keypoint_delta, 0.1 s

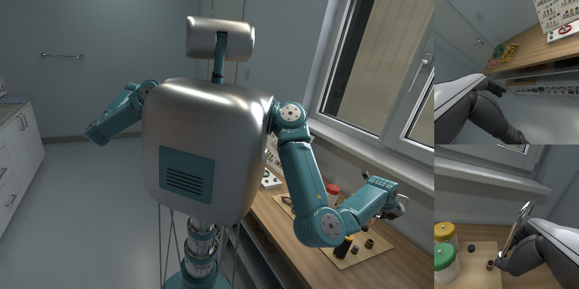R 643 545 634, 4 90 43, 99 3 -16, 4, tips 17 33 124, 16 59 125, 7 45 63. L -325 460 1183, 0 100 0, -38 0 -93, 96, tips 15 12 123, 21 -106 124, 4 -106 125. Base. Camera 741, 4 43 90, 100 -8 0

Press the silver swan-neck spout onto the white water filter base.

R492497498511500500502500499t502524491i505476489m500500500 L500500500 B500500500
